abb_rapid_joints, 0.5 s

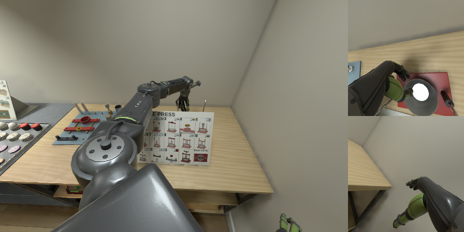R joints 26 47 -90 129 -47 -85 96, 368 -135 72, 58 0 -81, 81 -1 58, 96, tips 15 -12 123, 21 106 124, 4 106 125, -13 107 122, -28 104 102. L joints 77 51 -87 42 81 -77 74, 546 516 103, -7 -47 -88, -12 -87 48, 28, tips 15 -25 124, 24 -68 125, 6 -68 126, -10 -40 66, -21 -39 59. Torso joints 451. Base. Head 51 43. Camera 74 66 646, 46 57 -68, 78 -63 0
T_ROB_R: MoveAbsJ [25.9,46.7,-89.7,129.4,-46.9,-85.4,95.9], vmax, fine, tool0;
T_ROB_R: g_MoveTo 96.0;
T_ROB_R: Set_thumb [14.9,-12.1,123.0];
T_ROB_R: Set_index [21.1,105.7,124.2];
T_ROB_R: Set_middle [3.9,106.4,125.3];
T_ROB_R: Set_ring [-12.6,106.7,121.6];
T_ROB_R: Set_little [-28.2,104.4,102.2];
T_ROB_L: MoveAbsJ [76.8,50.9,-86.7,42.0,81.2,-76.9,74.5], vmax, fine, tool0;
T_ROB_L: g_MoveTo 27.8;
T_ROB_L: Set_thumb [15.1,-25.1,124.4];
T_ROB_L: Set_index [23.9,-68.0,125.4];
T_ROB_L: Set_middle [6.0,-67.8,125.6];
T_ROB_L: Set_ring [-9.7,-40.2,65.9];
T_ROB_L: Set_little [-21.4,-38.8,59.2];
Set_torso [450.8];
Set_base [0.0,0.0,0.0];
Set_head [51.3,42.5];

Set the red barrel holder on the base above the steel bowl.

T_ROB_R: MoveAbsJ [25.9,46.7,-89.7,129.4,-46.9,-85.5,95.8], vmax, fine, tool0;
T_ROB_R: Set_thumb [14.9,-12.0,123.1];
T_ROB_R: Set_index [21.1,105.6,124.3];
T_ROB_L: MoveAbsJ [77.4,51.4,-86.5,42.8,81.1,-77.8,74.6], vmax, fine, tool0;
T_ROB_L: g_MoveTo 28.1;
T_ROB_L: Set_thumb [15.0,-25.3,124.3];
T_ROB_L: Set_index [24.6,-68.8,125.5];
T_ROB_L: Set_middle [6.0,-67.2,125.2];
T_ROB_L: Set_ring [-9.7,-40.4,65.9];
T_ROB_L: Set_little [-21.1,-38.8,59.2];
Set_base [-0.6,0.5,0.0];
Set_head [51.1,42.4];
